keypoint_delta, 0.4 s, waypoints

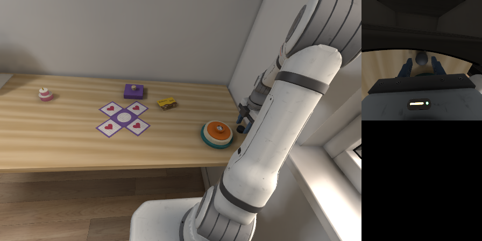R 359 548 546, 0 100 0, 31 0 -95, 50. Camera 579, 10 71 70, 99 -14 0

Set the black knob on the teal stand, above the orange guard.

R500512500
